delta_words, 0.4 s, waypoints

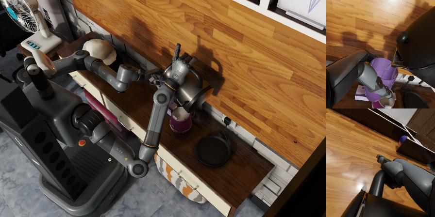R 73 860 947, 59 0 81, 24 -95 -18, 0, tips 68 95 78, 24 31 70, 6 34 61, -13 45 70. L -34 1088 987, 69 63 -37, -47 0 -88, 86, tips 17 6 124, 28 -100 126, 6 -93 126, -17 -94 121. Camera 1371, -4 79 61, 100 5 0

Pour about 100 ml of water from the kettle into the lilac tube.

R left 2 up 2 tipnear 2t499500501i500501496m500502496r500500497 L left 2 up 2 tipaway 0 close 15t501480503i504508502m498510500r500502500
